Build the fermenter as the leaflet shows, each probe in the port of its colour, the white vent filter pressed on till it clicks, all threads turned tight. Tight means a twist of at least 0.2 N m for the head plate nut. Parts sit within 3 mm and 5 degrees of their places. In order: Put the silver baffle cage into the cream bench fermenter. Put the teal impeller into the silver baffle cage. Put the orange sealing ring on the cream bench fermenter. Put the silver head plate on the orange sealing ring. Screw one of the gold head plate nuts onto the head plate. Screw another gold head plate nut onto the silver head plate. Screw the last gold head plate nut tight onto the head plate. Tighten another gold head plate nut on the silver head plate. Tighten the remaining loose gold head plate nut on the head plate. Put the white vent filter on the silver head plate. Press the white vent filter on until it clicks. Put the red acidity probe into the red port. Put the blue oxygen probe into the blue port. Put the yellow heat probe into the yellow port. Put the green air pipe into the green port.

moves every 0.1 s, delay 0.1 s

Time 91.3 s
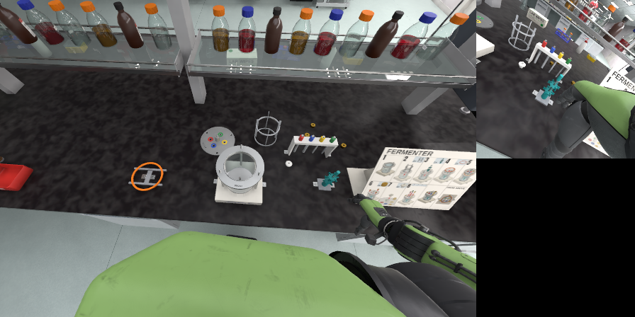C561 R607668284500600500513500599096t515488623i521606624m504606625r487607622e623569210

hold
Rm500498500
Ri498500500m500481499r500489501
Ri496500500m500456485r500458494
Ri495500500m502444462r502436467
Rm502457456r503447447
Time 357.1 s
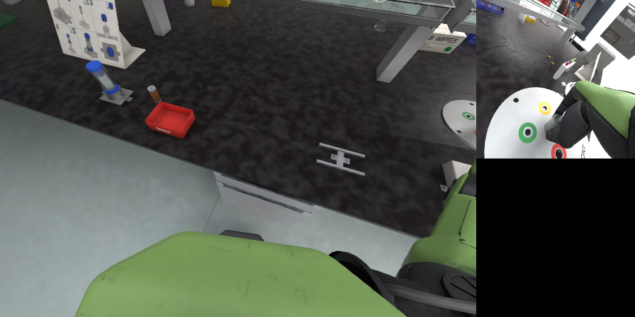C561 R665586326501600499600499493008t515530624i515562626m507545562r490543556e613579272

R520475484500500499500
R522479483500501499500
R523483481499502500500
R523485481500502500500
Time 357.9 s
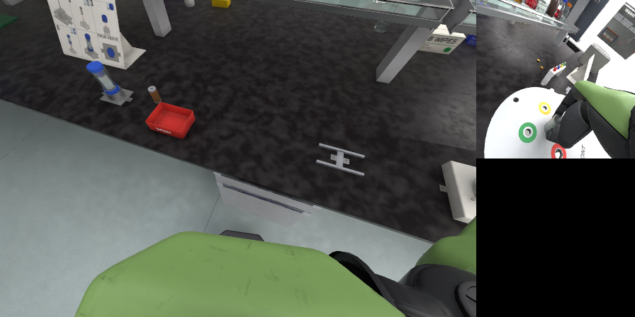C561 R685576314501600498600499490008t515530624i515562626m507545562r490543556e618567268

R522495477500502500500
R521497477500502500500
R520499479500502499500
R518501480500502499500
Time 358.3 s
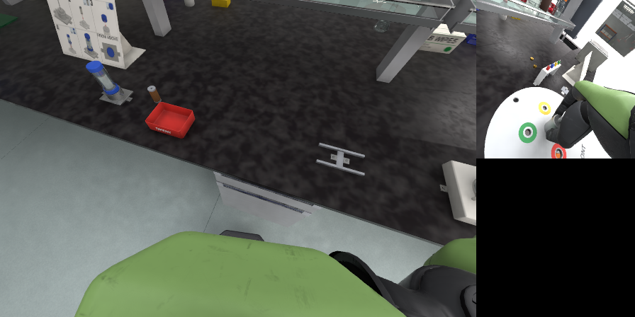C561 R695577305500600498599500488008t515530624i515562626m507545562r490543556e621562265

R514502483500502499500
R511502485
R508501487500501500500
R507501487500501500500
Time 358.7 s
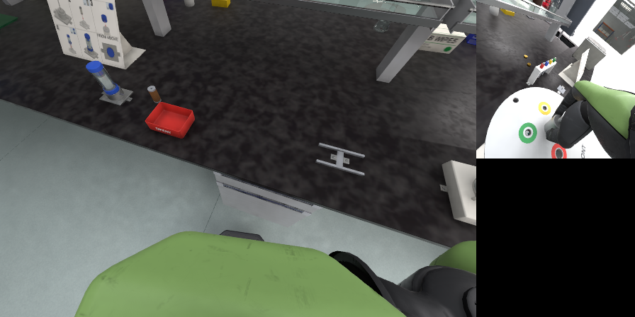C561 R703580299500600499599499486008t515530624i515562626m507545562r490543556e622560263

R506502488500502499500
R505502489
R504500492
R501498494
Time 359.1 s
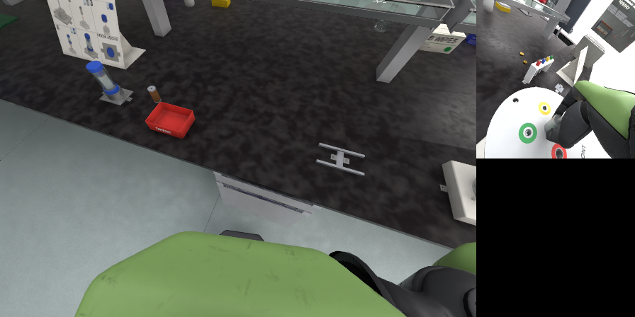C561 R707584294500600498599499484008t515530624i515562626m507545562r490543556e622559261

hold
R496494498
Rt505536483
R496493498500500500500
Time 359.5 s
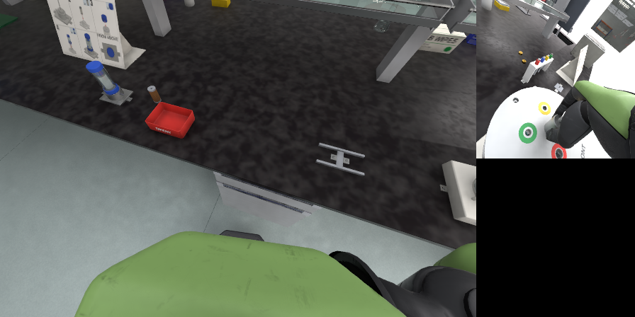C561 R709585293501600498599499484008t515530624i515562626m507545562r490543556e623559261

hold
hold
R496493498500501499500
R496493498500502499500
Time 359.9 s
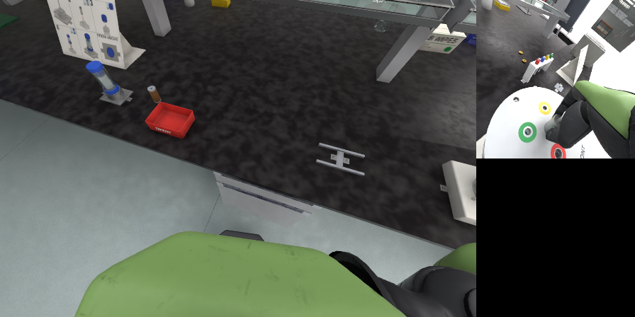C561 R709585293500600498599500484008t515530624i515562626m507545562r490543556e623559261

R495494498500503499500
R495495498500503499500
R495495498500503499500
R496494498500502499500
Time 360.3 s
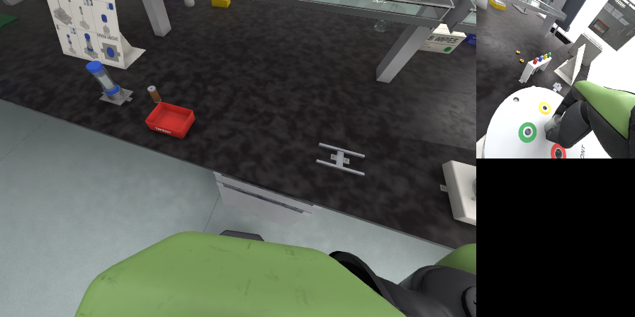C561 R709586293501600498598498480008t515530624i515562626m507545562r490543556e623560261

hold
hold
hold
R496493499
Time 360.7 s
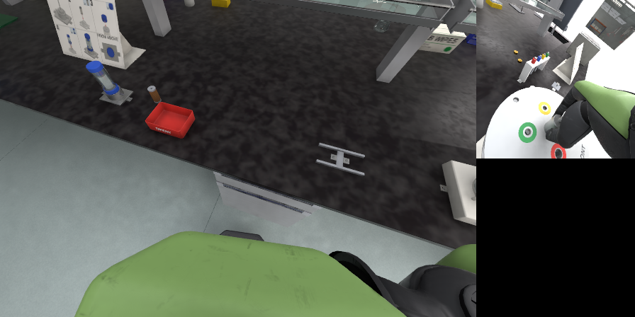C561 R709586293502600498598498479008t515530624i515562626m507545562r490543556e623561260

hold
R496494499
R496495499499499500500
R496497499
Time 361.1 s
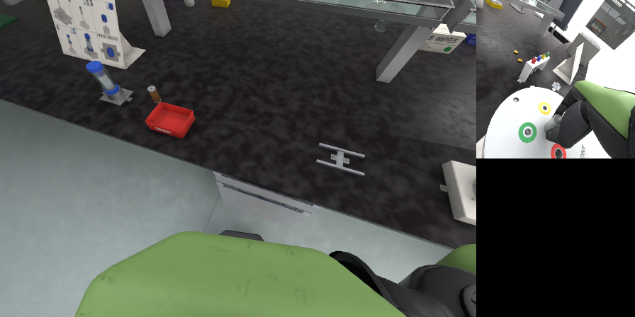C561 R709587293502600498598498479008t515530624i515562626m507545562r490543556e623561261

R497497500
R497497499500500500500
R496497499
R496498499
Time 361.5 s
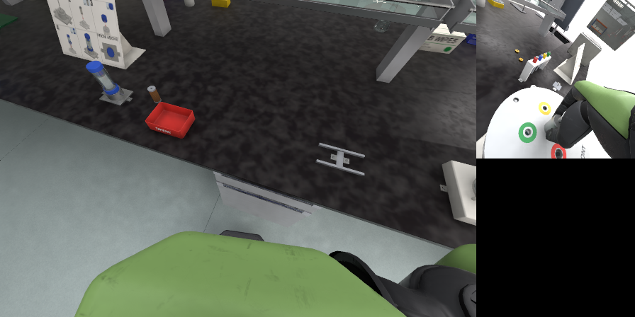C561 R709588293502600497598498480008t515530624i515562626m507545562r490543556e622561261

R496498499499500500500
hold
R496493498500500500500
hold
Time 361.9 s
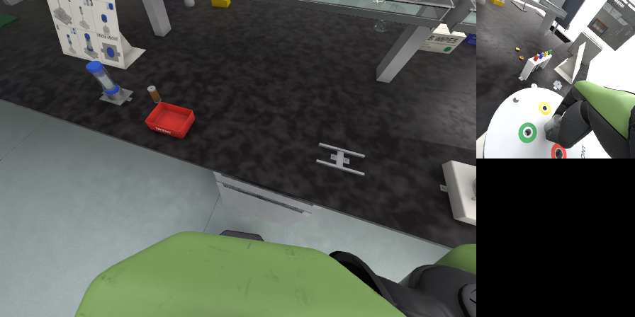C561 R708590293501600496598498480008t515530624i515562626m507545562r490543556e622562261

hold
hold
R497493499
R497494499
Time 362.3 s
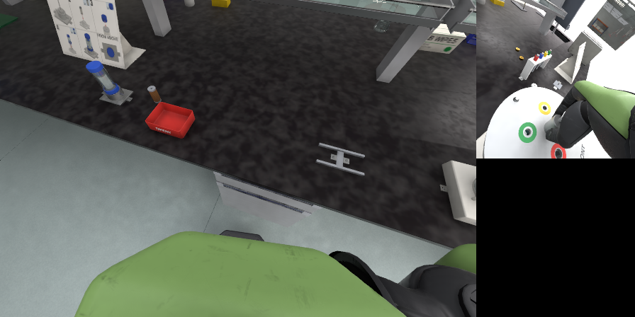C561 R709590293501600497598498480008t515530624i515562626m507545562r490543556e622561261

R496496499
R496498499499500500500
R496499499
R497499499
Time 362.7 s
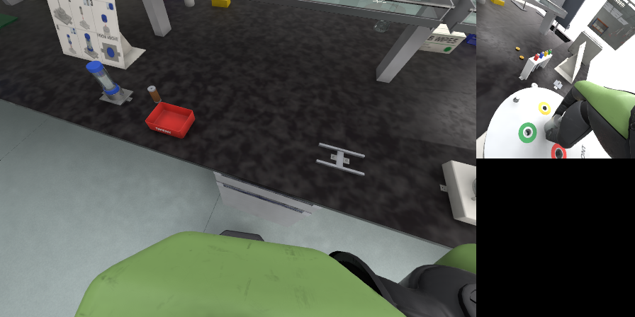C561 R709591293501600496598498480008t515530624i515562626m507545562r490543556e622562261

R497499499
R496498499
hold
R496496499500500501500
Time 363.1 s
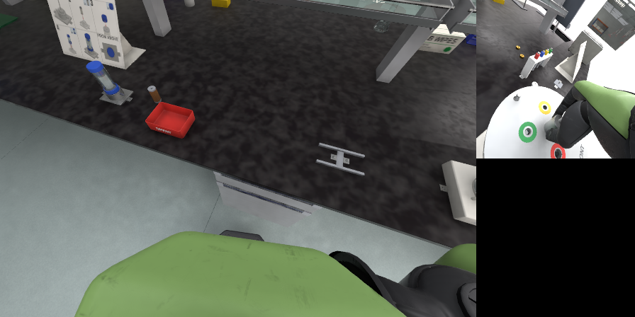C561 R709593293501600496598498480008t515530624i515562626m507545562r490543556e622562262

hold
hold
hold
R497500499t502520494i504480493
Rt500499500i500499500
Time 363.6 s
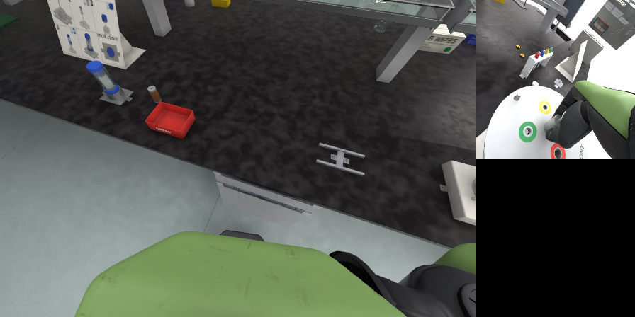C561 R709593293500600496598499480008t515530624i515562626m507545562r490543556e622562262

Rt500498500i500501500
Rt499497500i498502500
Rt499496500i499502499
Rt500493500i500506499m500500502r500499502
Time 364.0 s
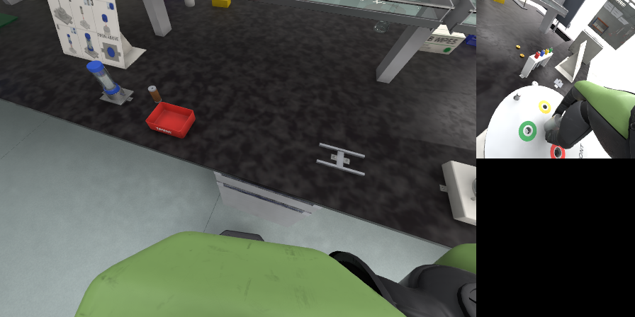C561 R709593293500600496598499480012t515528624i515565626m507545562r490543556e623562262

Ri500507499m500498506r500499505
Rt500496500m500499504r500499506
Rt500499500i500502500m500498508r500499505
Ri500499500m500500506r500499505
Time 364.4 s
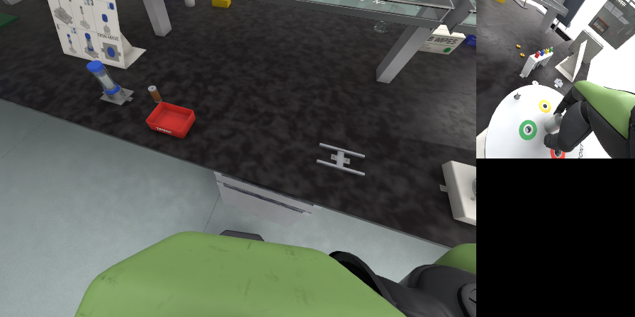C561 R709593293500600496598499480021t515522624i515572625m507544567r490542560e623562262

R499495500500499499500m500500506r500499504
R500487500500497499500m500500503r500499503
R500479500500495500500m499500502
R499474499500493500500
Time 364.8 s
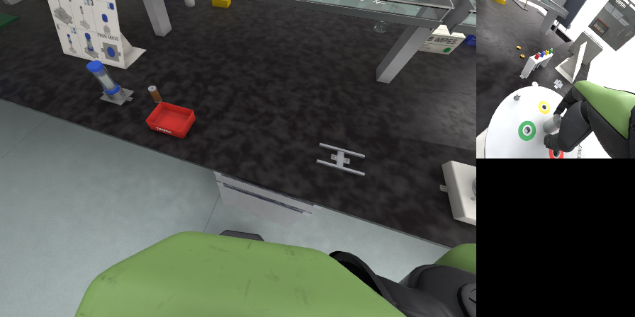C561 R709591293501600496598498481021t515522624i515572625m507543573r490540565e623562262

R499471500500491500500
R499469500500490500500
R499472500500490500500
R499477500500491500500
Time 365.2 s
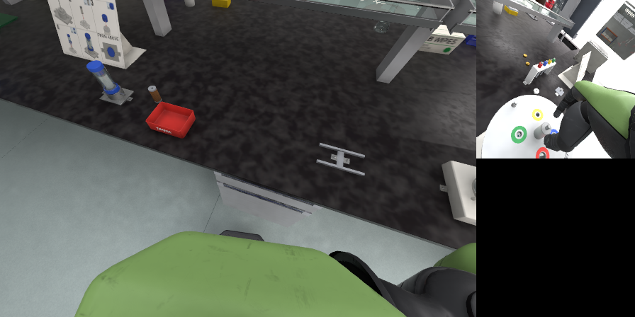C561 R709580293501600496600499493021t515522624i515571625m506543574r490540566e624557261

R500485500500493500500
hold
hold
R500500500
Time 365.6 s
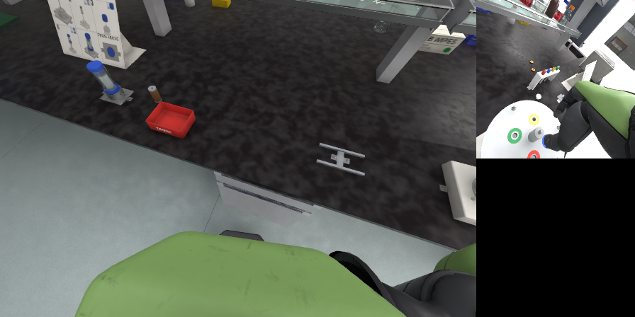C561 R709573293501600496600499503021t515522624i515571625m506543574r490540566e624554261

hold
hold
hold
R500501500
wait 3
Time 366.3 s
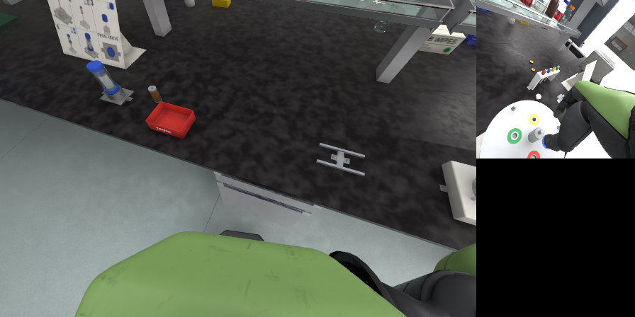C561 R709573293501600496600499502021t515522624i515571625m506543574r490540566e624554261

R496493501499499499500t500499500i500502500
R491485502497498498500
R486477503496496496500
R480471504494495495500t500499500
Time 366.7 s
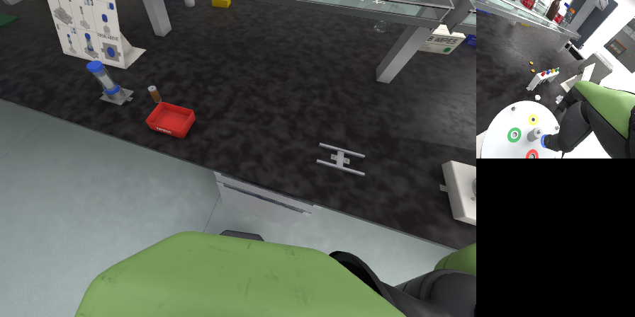C561 R707570294504600493600497504022t515521624i515573625m506543574r490540566e624554261

R474466504493494494500
R468464504493493493500
R464465504493492492500
R461469504492492492500
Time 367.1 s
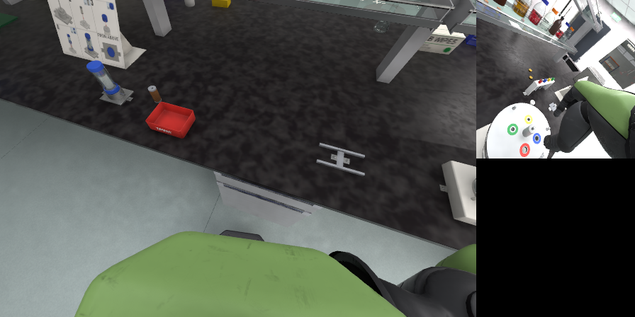C561 R696556295514598485598488514023t515520624i515573625m506543574r490540566e624557260

R463478505493492493500
R467487506493493494500
R475498508494495496500
R482505508495496497500
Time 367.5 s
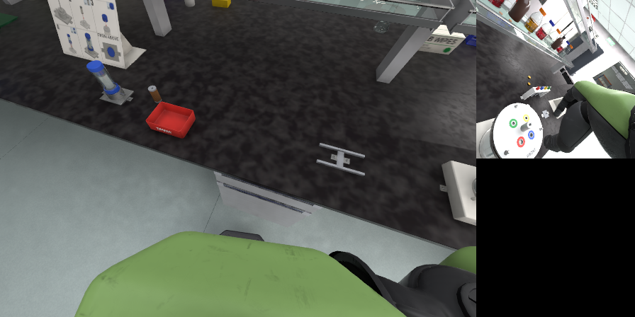C561 R683548297527594477594479526023t515520624i515573625m506543574r490540566e624561259

R491506506
hold
hold
hold
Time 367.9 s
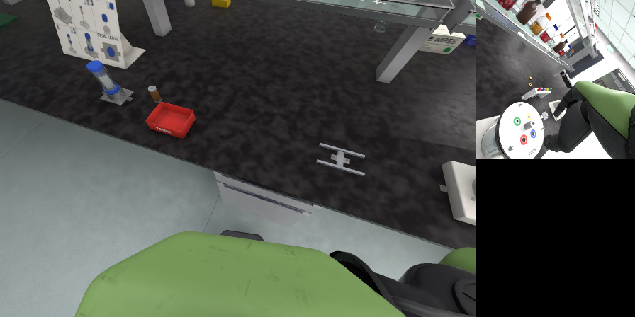C561 R680549299529592474593479529023t515520624i515573625m506543574r490540566e623564259

B500500501
B500500505
B500500513
B500500524
R499500501 B500500534
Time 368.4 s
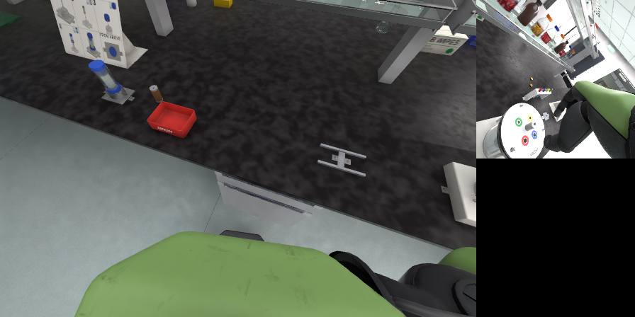C561 R680549299528592475594479528023t515520624i515573625m506543574r490540566e623564260

B500500544
R498500501 B500500552
R499500501 B500500559
R499500501 B500500566
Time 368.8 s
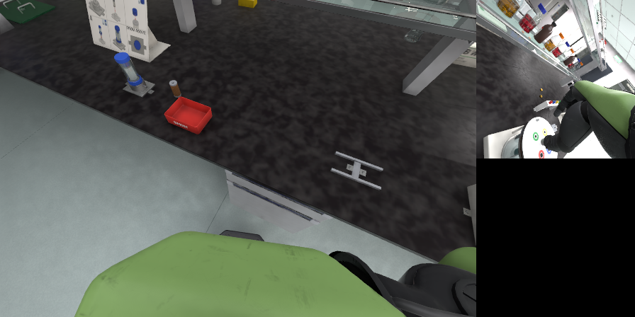C561 R679549299528592475594479529023t515520624i515573625m506543574r490540566e623564260

R499500501 B500500573
B500500578
B500500582
R499499501500499500500 B500500584
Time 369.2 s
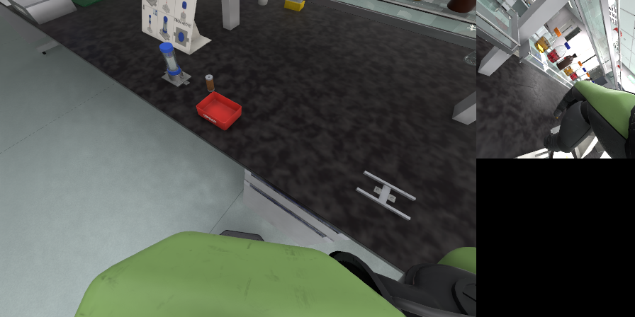C561 R679550299528592475593479529023t515520624i515573625m506543574r490540566e623564260

B500500586
B500500587
R499500500 B500500586
B500500585
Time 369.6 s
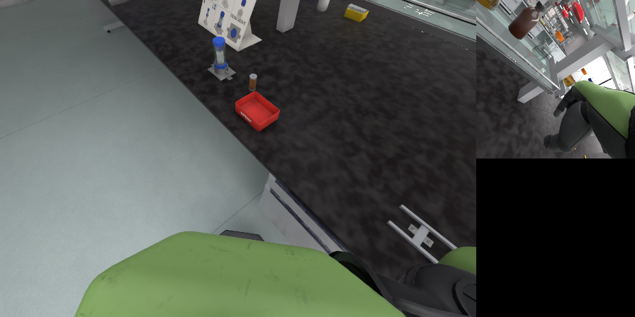C561 R679549300529592475593479529023t515520624i515573625m506543574r490540566e623564260

B500500581
B500500577
B500500571
R500499499 B500500565
